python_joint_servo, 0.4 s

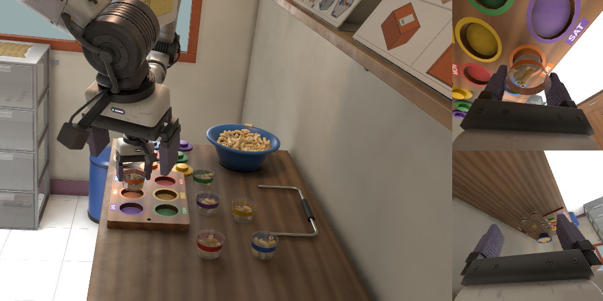R joints 46 113 -70 123 113 -60 -84, 255 -507 472, 2 31 -95, -100 7 0, 94. L joints -18 39 -73 114 -8 -72 26, 1 153 88, 0 0 -100, -81 -59 0, 67. Torso joints 630. Base. Camera 503 -1142 775, -17 91 -39, 96 24 13
right.servo_j([0.803, 1.980, -1.221, 2.145, 1.968, -1.051, -1.459])
right.gripper.move(0.094)
left.servo_j([-0.321, 0.688, -1.281, 1.988, -0.137, -1.251, 0.446])
left.gripper.move(0.067)
torso.move(0.630)
base.move(0.000, 0.000, 0.000)

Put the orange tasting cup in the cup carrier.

left.servo_j([-0.317, 0.682, -1.279, 1.965, -0.133, -1.232, 0.444])
left.gripper.move(0.065)
